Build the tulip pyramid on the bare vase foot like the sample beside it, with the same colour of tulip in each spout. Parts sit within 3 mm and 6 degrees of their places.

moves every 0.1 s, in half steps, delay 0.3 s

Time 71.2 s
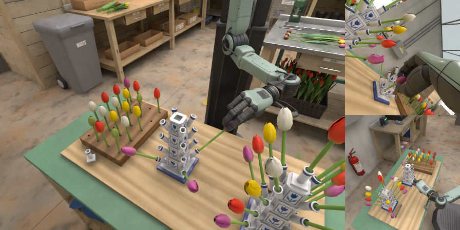C541 R548613366428567481449431449020t520534648i531573650m508573650r487551571e573585476

R500500500t501504499
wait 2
R494506499
R490512498500500503500
R487516497
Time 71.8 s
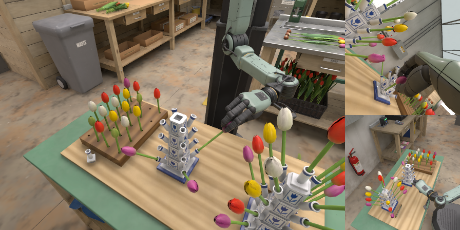C541 R547614366428567481449431449020t520534649i531573650m508573650r487550572e573585476

R487518497500500503500
R487518497500500503500
R489516496500500503500
R492510496
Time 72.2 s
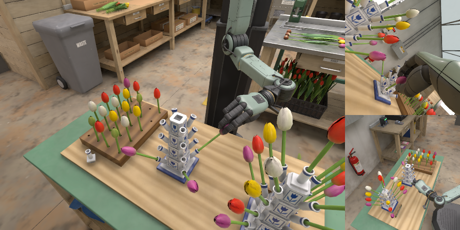C541 R545616365427566481450430449020t520534649i531573650m508573650r487550572e574585476

R494506499498500501500t500503500i499498500r500500501
R497504500t500501500i500499500m500499500
Rt500499500i500501500m500501500r500500499
Rr500500499
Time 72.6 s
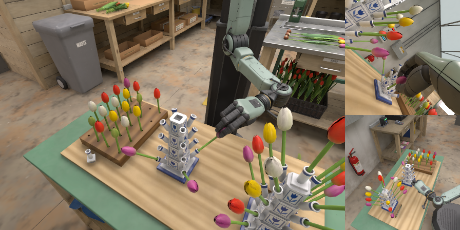C541 R543619364426565481451429449020t520534649i531573650m508573650r487550572e574585475

Rt500499500i500501500m500502500
Rt500499500i500501500m500502500
Rt500497500i500504500m500503500
Rt500495500i500507500m500507500r500499503
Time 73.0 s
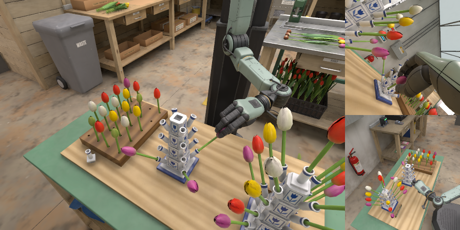C541 R543620364426564481451429450022t520533649i531574650m508573650r487550572e574585475

Rt500496500r500499505
Rt500499500r500499506
Rr500500505
Rt500502500
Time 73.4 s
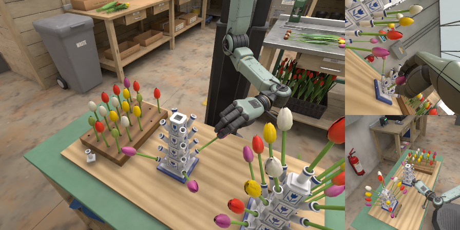C541 R543620364426564481451429450031t520529649i531579650m508579650r487549573e574585475

hold
hold
hold
hold
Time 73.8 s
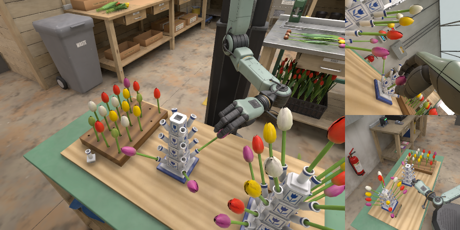C541 R543620364426564481451429450033t520529649i531581650m508581650r487549579e574585475

hold
R508492504t500497500i500503500m500504500
R518484506t500495500i500505500m500505500
R530476509t500496500m500505500
R536470509
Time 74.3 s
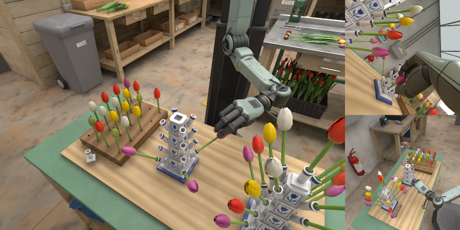C541 R543620364426564481451429450033t520530649i531582650m508581650r487549579e574585475

R523476509502504499500
R500486513503506495500
R471488524505512491500
R445488540507518486500
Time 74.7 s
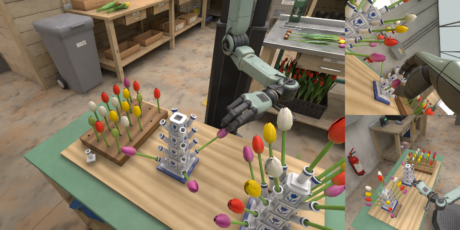C541 R550614366426564481451429450042t520526649i531586650m508587650r487549579e574585476

R425484551507522484500
R415480557509522482500
R411476558510520484500
R411474558509520485500
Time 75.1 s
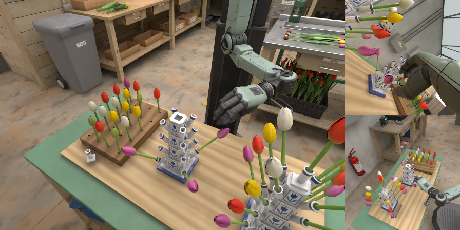C541 R541612374430571492440436452042t520526649i531586650m508587650r487549579e573585478

R412472557507518486500
R412470557507514486500
R412468557507510486500
R413468558507508489500
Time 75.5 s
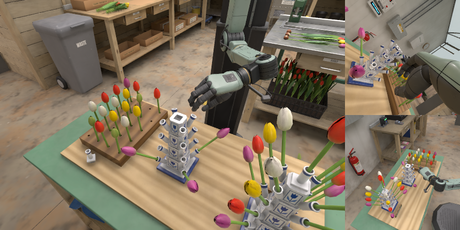C541 R522607387441580506425448459042t520526649i531586650m508587650r487549579e572584484

R413472558505508491500
R415474557505506491500
R416476556504504492500
R418478557503502495500
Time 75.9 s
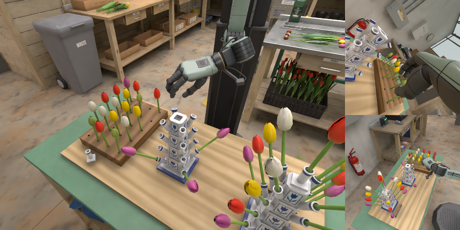C541 R503601400450586515417459462042t520526649i531586650m508587650r487549579e575584488

R419484559503500497500
R421488558502500499500
R419494559500500500500
R417498560500498500500
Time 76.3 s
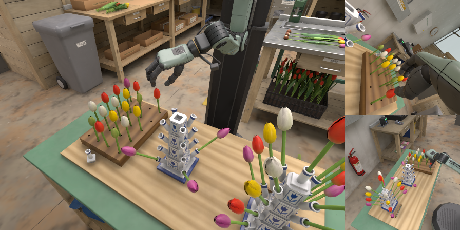C541 R485596412457588518414466463042t520526649i531586650m508587650r487549579e578584486

R414506563
R413514564
R420522560
R431528552
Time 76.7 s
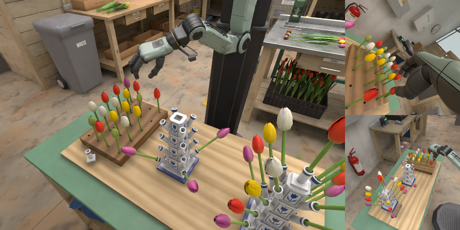C541 R468595425459589518413467462042t520526649i531586650m508587650r487549579e578584482

R448530538500502500500
R469526523
R485518510503502500500
R495510504
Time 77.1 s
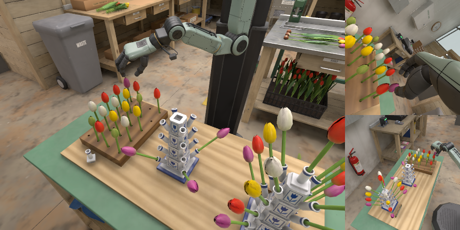C541 R452600438459589518413468462042t520526649i531586650m508587650r487549579e574585479

hold
R500502500
hold
hold
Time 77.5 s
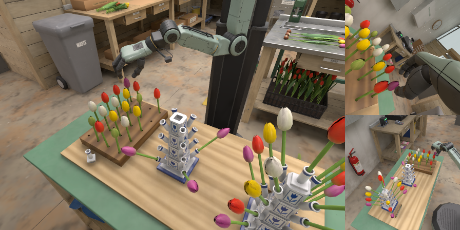C541 R449603440459589519413468463042t520526649i531586650m508587650r487549579e572585478

hold
R497508503499500498500
R494518505
R488528507499500498500
R488534507497500497500t500504500i500498500m500498500
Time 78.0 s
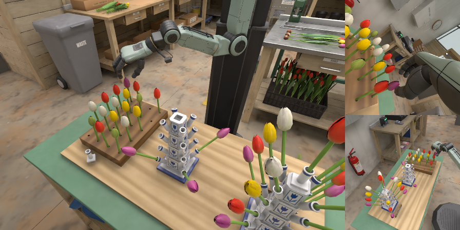C541 R448604440459589519413468463042t520526649i531586650m508587650r487549579e572585478

R491536505t500505500i500495500m500495500
R493532504t500506499i499498500m500498500
R495524504t500502500i500499500m500499500
R497516503i500499500m500499500
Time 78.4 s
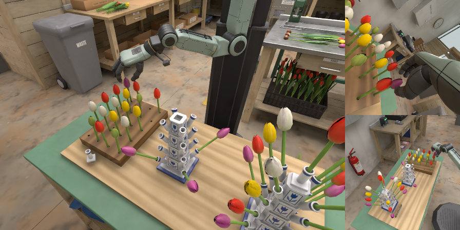C541 R446609441461590518412469463041t520526649i531586650m508587650r487549579e572585477

R500510500t500503499i500497499m500497499r500500499
Rt499500500i500499500m500499500r500500501
R500500500t500499500m500499500
Rt500500501i500500501m500499500r500500501
